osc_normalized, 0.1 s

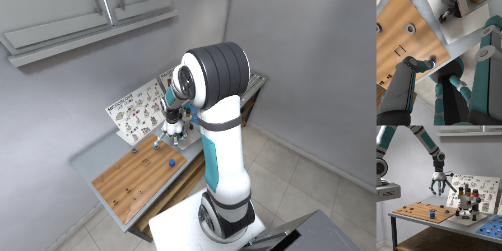R 496 -30 210, 0 0 -100, -94 -34 0, 50, tips 0 -33 147, 112 -36 130, 19 27 147, -19 26 147, -113 -36 129. Base. Camera 11 149 904, 58 -31 -75, -48 -88 0

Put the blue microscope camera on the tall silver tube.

[-0.055, 0.064, -0.114, 0.004, -0.002, 0.018, 0.37, 0.000, 0.000, 0.000, 0.000, 0.000, 0.000, 0.000, 0.000, 0.000, 0.000, 0.000, 0.000, 0.000, 0.000, 0.000, 0.000, 0.000, 0.000]
